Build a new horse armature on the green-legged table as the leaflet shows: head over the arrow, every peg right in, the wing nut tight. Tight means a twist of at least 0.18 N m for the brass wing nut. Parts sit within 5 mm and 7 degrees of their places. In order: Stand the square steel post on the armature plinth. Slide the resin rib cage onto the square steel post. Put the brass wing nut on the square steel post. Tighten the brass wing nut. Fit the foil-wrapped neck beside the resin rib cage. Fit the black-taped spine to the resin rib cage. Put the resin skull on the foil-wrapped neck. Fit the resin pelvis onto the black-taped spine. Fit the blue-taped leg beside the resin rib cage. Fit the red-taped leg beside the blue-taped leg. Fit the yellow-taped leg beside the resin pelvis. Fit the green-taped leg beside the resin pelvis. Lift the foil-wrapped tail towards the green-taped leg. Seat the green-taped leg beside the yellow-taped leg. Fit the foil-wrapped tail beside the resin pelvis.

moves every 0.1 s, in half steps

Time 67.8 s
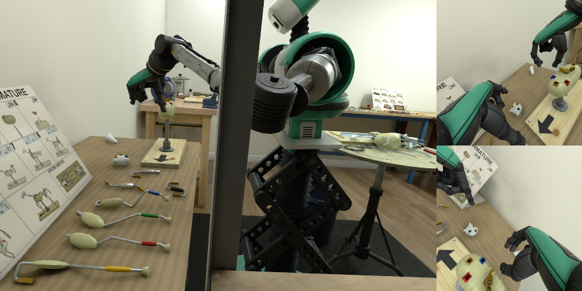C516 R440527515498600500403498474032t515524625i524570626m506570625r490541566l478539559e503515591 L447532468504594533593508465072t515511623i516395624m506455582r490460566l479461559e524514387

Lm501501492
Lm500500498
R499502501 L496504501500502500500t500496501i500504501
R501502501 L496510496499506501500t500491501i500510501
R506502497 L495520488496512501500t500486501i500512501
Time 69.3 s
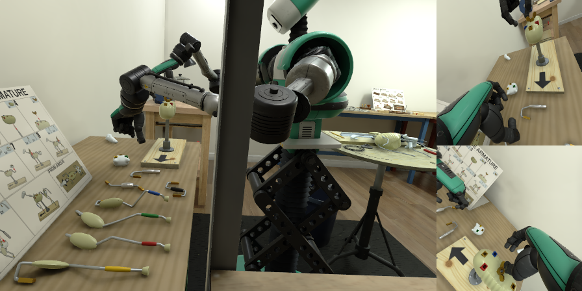C516 R449525511498600500403498474028t509527623i524570626m506570625r490541566l478539559e503516590 L444558447508599512557505418024t516480606i517427607m506456574r490460566l479461559e526520387

R510456496t512488502 L494552457487534506500r500499500
R495452515500500497500t504496501 L492556459487534506500t500498500i500503500r500500499l500500499
R479456540499498496500t499502500 L491556460488536505500i500502500m500500501r500501500l500500501
R468468561497496494500t497504500 L489554464488534505500t500499500m500501500l500500499
R465480572496494493500e510484523 L491550465488532505500t500499500m500500501r500500501l500500501
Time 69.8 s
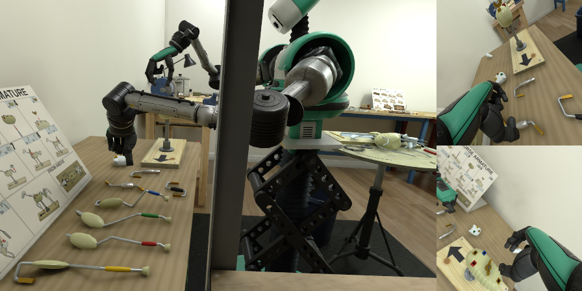C516 R447514518502600499404501473033t516522625i524570626m506570625r490541566l478539559e503511591 L442572436504600500530499404022t516479606i517429607m506456574r490460566l479461559e523523391

R468490569496494493500e511486525 L494542473490526504500
R474496552 L497530479494520503500
R482500534499498499500 L496520487496512501500
hold
R495504507
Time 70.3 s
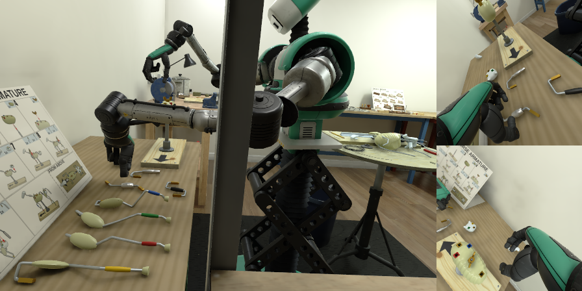C516 R443513527504600497405503470032t516523625i524570626m506570625r490541566l478539559e506510597 L442577432502600496517495402021t516478606i517429607m506456575r490460566l478461560e521524393

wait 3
L497502500
R496504504
L497502500
hold
hold
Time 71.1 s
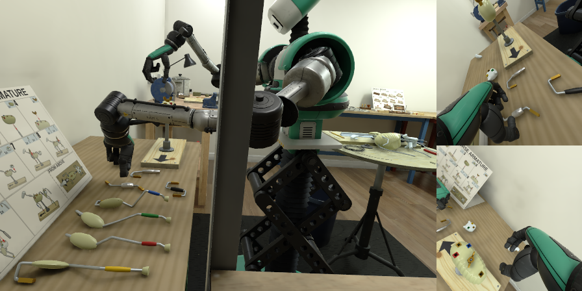C516 R443513527504600497405503470032t516523625i524570626m506570625r490541566l478539559e506510597 L442577431502600495517495402021t516478606i517429607m506456575r490460566l478461560e521524393

L496508501
L497516500499500501500
L497528500
L497536500
L497538500500502500500e509504498
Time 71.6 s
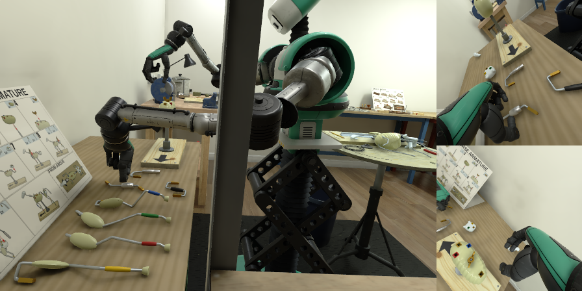C516 R443513527504600497405503470032t516523625i524570626m506570625r490541566l478539559e506510597 L442582431502600495517495402021t516478606i517429607m506456575r490460566l478461560e521525394

L499534501
L497526500
L499522501
L497516500
L499512501
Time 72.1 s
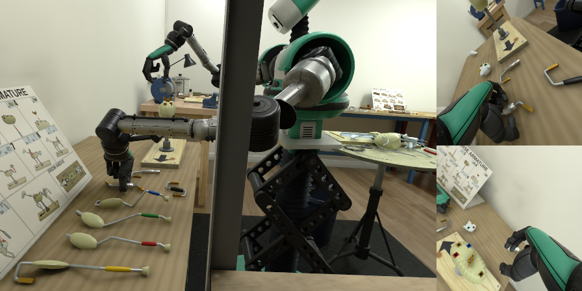C516 R443513527504600497405503470032t516523625i524570626m506570625r490541566l478539559e506510597 L442588430501600495517495402021t516478606i517429607m506456575r490460566l478461560e521527395

hold
hold
Lt500498500i500502500
Lt501495500i501505500
hold
Li501505500
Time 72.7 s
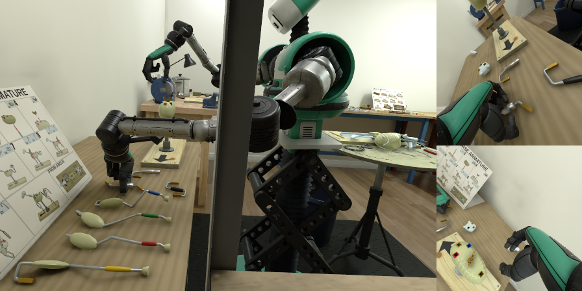C516 R443513527504600497405503470032t516523625i524570626m506570625r490541566l478539559e506510597 L442588430501600495517495402015t517474606i517432607m506456575r490460566l478461560e521527395

Li500505500
Lt500499500i500505500
Lt500498500i500505500
Lt500497500i500505500
Lt500496500i500505500
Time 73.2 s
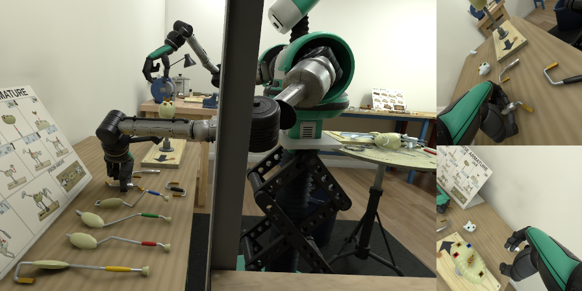C516 R443513527504600497405503470032t516523625i524570626m506570625r490541566l478539559e506510597 L442588430501600495517495402009t517471606i518439608m506456575r490460566l478461560e521527395

Lt500496500i500505500
Lt501500500i500501500
Lt501498499i501503498m500500499r500500499l500500499
Lt501495497i501505496m500500497r500500497l501500497
Lt500493497i501506496
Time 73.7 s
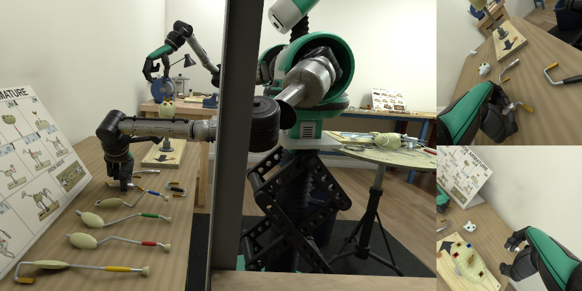C516 R443513527504600497405503470032t516523625i524570626m506570625r490541566l478539559e506510597 L442588430501600495517495402006t518469606i518441608m506456574r490460565l478461559e521527395

Lt500495497m500500497r500500497
Lt500494498i501508497m500500497r500500497l501500497
Lm500500497
Lm500500497r500500497
Lm500500497r500500497l500500498
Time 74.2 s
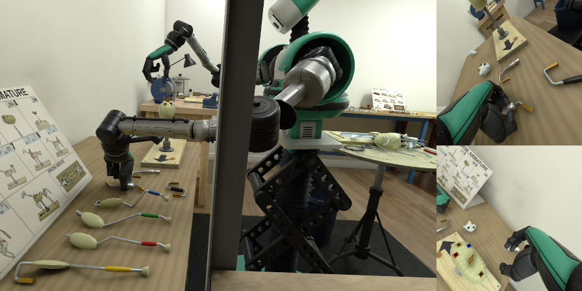C516 R443513527504600497405503470032t516523625i524570626m506570625r490541566l478539559e506510597 L442588430501600495517495402005t518468606i518441608m506456569r490460561l479461555e521527395

hold
L497500503m500500497r500499497l500500498
L497496503
L497484503m500500497l500499498
L498468504500498503500
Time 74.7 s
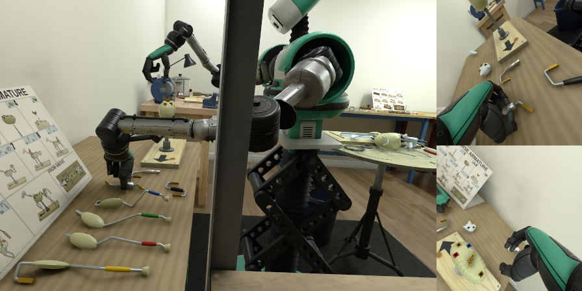C516 R443513527504600497405503470032t516523625i524570626m506570625r490541566l478539559e506510597 L442587431502600495517495402005t518468607i518441608m506456565r490459558l479460552e521526395

L497450508500496506500m500499498r499499499
L495434518501492510500
L491422529502488517500l500499499
L489418542503484524500r500498499
L487418549501480528500
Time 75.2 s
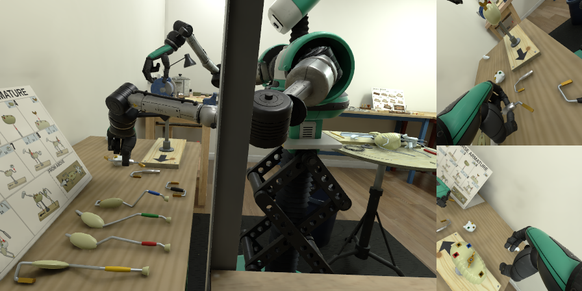C516 R443513527504600497405503470032t516523625i524570626m506570625r490541566l478539559e506510597 L440569436490599495525498403005t518468607i518441608m506455563r490458556l478459551e525522389

L489418553501478531500e532474466
L487416555502478533500e531474469
L487418555502478533500e524478476
L486418556502478533500
L484420554502478533500
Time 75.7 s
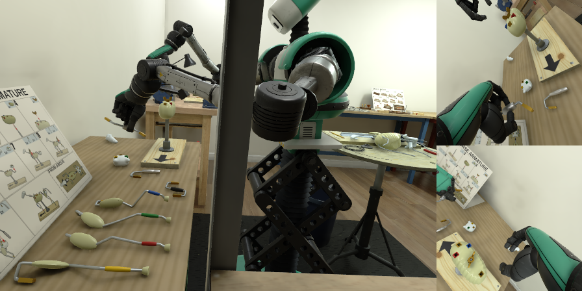C516 R443513527504600497405503470032t516523625i524570626m506570625r490541566l478539559e506510597 L436548448464593492543509410005t518468607i518441608m506455563r490457556l478459551e528517385

L486418556504478534500
L486418556504478534500
L487422555504480534500
L487432555504480534500
L491446553507482534500
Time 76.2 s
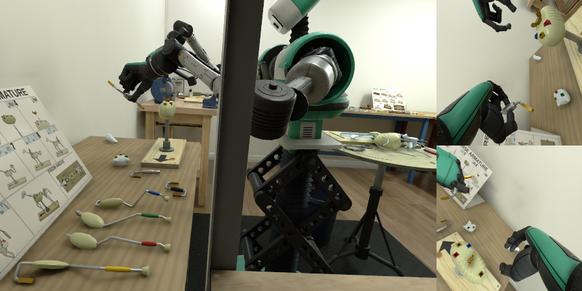C516 R443513527504600497405503470032t516523625i524570626m506570625r490541566l478539559e506510597 L433527462440579486554526420005t518468607i518441608m506455563r490457556l478459551e523518388

L494460553509484535500
L500474551512488535500
L503484551515490535500
L506490551516492536500
L504492553516492536500
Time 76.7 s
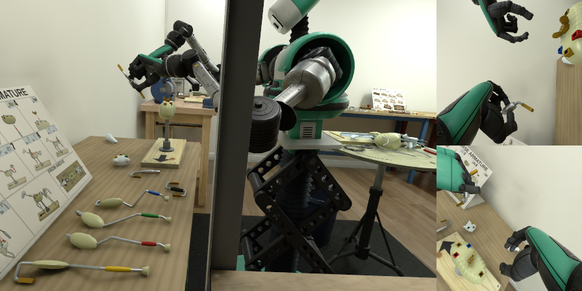C516 R443513527504600497405503470032t516523625i524570626m506570625r490541566l478539559e506510597 L433518474421560487550551430005t518468607i518441608m506455563r490457556l478459551e521528396

L506492551516492536500
L506494551516492536500
L514496549515496538500
L526498547512498537500
L541500543512500537500
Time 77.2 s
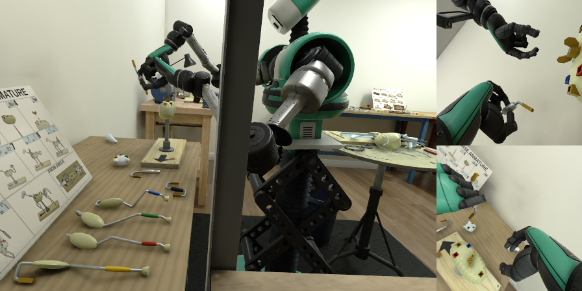C516 R443513527504600497405503470032t516523625i524570626m506570625r490541566l478539559e506510597 L436515486407534489533574441005t518468607i518441608m506455563r490457556l478459551e525545407

L554504540509504537500e560548510
L562508536506506537500e564540499
L561514532504506534500e560530495
L547522525503506527500e551524494
L530526519502504517500e539512489
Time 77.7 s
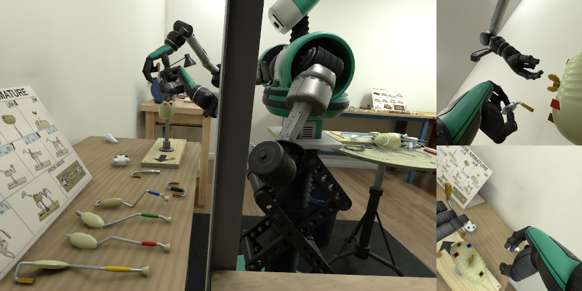C516 R443513527504600497405503470032t516523625i524570626m506570625r490541566l478539559e506510597 L451515495400506495508584446005t518468607i518441608m506455563r490457556l478459551e537555412

L513528512501502510500
L503524506
L497518503
hold
hold
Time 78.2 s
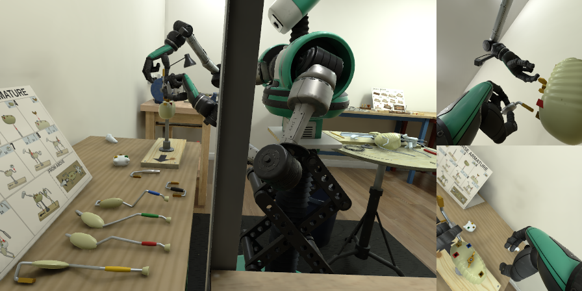C516 R443513527504600497405503470032t516523625i524570626m506570625r490541566l478539559e506510597 L453519496400501496503584446005t518468607i518441608m506455563r490457556l478459551e540556412

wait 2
L496504501
L496506501499502499500
L496508501499504499500
L496508501501506499500
L496512501
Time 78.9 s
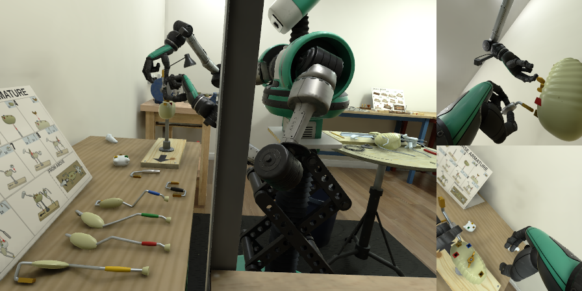C516 R443513527504600497405503470032t516523625i524570626m506570625r490541566l478539559e506510597 L453520496400502499503584446005t518468607i518441608m506455563r490457556l478459551e540556410

L496514501t499495497i502509495l500499500
L497514503500502500500
L497512503
L497510503
hold
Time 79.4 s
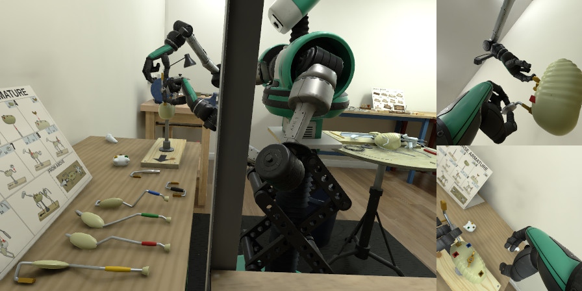C516 R443513527504600497405503470032t516523625i524570626m506570625r490541566l478539559e506510597 L453523496400502500502585447005t517468606i519441608m506455563r490457556l478458551e540555410

hold
hold
L499504501
L499508501
L497510503
L497514503503498500500
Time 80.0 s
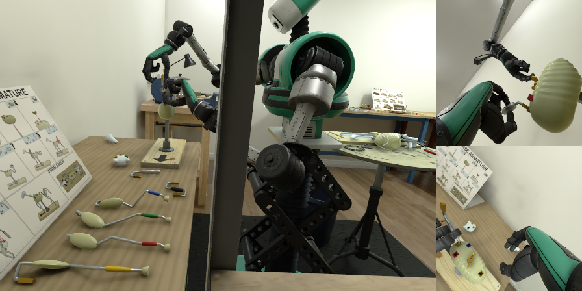C516 R443513527504600497405503470032t516523625i524570626m506570625r490541566l478539559e506510597 L453524495400502500502585447005t517468606i519441608m506455563r490457556l478458551e541556409

L497514503
L497514503
L497512503
hold
L499506501500500500500
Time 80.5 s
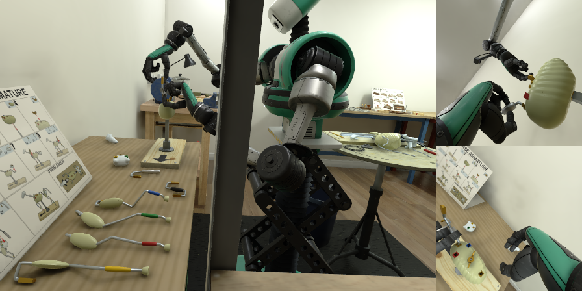C516 R443513527504600497405503470032t516523625i524570626m506570625r490541566l478539559e506510597 L453526495400502499502585448005t517467606i519441608m506455563r490457556l478458551e541556410

hold
L497504503
hold
Lt500497499i501505498
L497504503500500500500t500499500i500501500
Lt500501500i500499500
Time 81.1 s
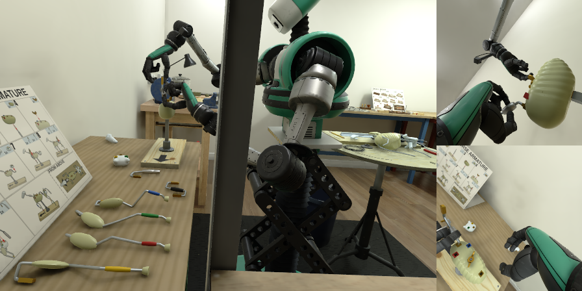C516 R443513527504600497405503470032t516523625i524570626m506570625r490541566l478539559e506510597 L453526495400502499502586448006t517468607i518440609m506455563r490457556l478458551e541556410

Lt500502500i500499499
Lt500503500i500499499
Lt500503500i500498499
Lt500507501i499492499m500501503r500502502l501501502
Lt499508501i498490500m500500506r500503504l500501503
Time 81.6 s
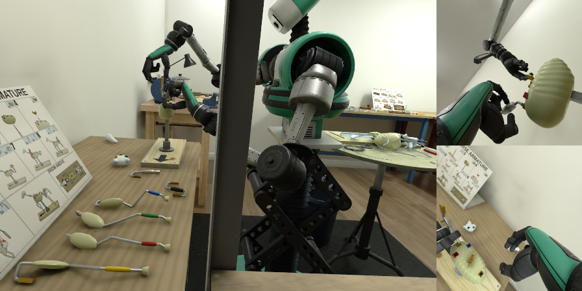C516 R443513527504600497405503470032t516523625i524570626m506570625r490541566l478539559e506510597 L453526495400502499502586448014t517474607i518434608m506456564r490458557l478458551e541556410

Lt500506501i499492500m500500506r500502506l501502506
Lt499502499i499497500m500500506l500501503
Lt500500499m500501505r500500503l500501502
Lm500501505r500500502l501502503
Lr500500502
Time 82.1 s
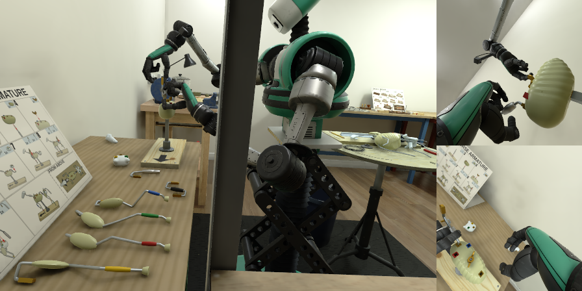C516 R443513527504600497405503470032t516523625i524570626m506570625r490541566l478539559e506510597 L453526495400502499502586448020t517478607i517429608m506456573r490460563l479461557e541556410

Lr500500502
L496502504r500500502l500500501
Lr500500502l500499501
L496500504
L498500504
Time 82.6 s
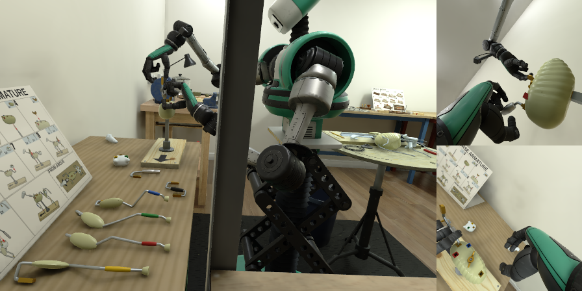C516 R443513527504600497405503470032t516523625i524570626m506570625r490541566l478539559e506510597 L453526496400502499502586448020t517478607i517429608m506456574r490460566l479461559e541556410

L501498504
L504500504
L511500503
L524502503
L536504498503498497500t500499500
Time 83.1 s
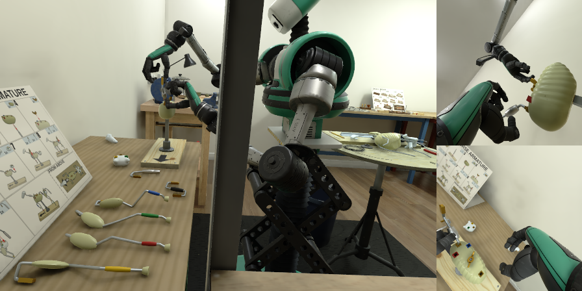C516 R443513527504600497405503470032t516523625i524570626m506570625r490541566l478539559e506510597 L457526496400502499502586448020t517478607i517429608m506456574r490460566l479461559e543556410

L536510484506496495500t500497499i500503499m500500499r500500499
L527520465511492488500t500499500i500501500m500500501r500500501
L507530445517490483500t500497499i500503499m500500499r500500499
L491536430521486479500t500501500i500501500m500500501r500500501
L480542421524484476500t500499500m500500499r500501500
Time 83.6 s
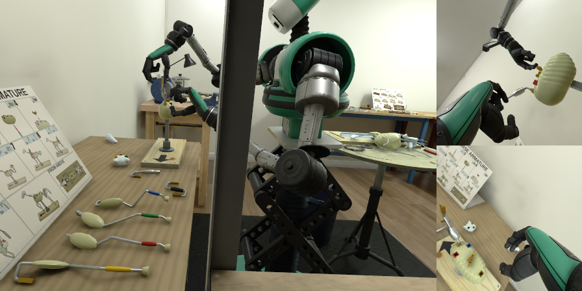C516 R443513527504600497405503470032t516523625i524570626m506570625r490541566l478539559e506510597 L460532483402516492518590461017t517475606i517431607m506457574r490460566l479461559e552556404

L476544417524482476500t500501501m500500501r500500501e533478459
L474544414525482475500t500499500i500501500m500500499r500500499e529474458
L472542415525482475500i500500501m500500501r500499500e528474462
L472542418525480475500e527478468
L475542421523480474500
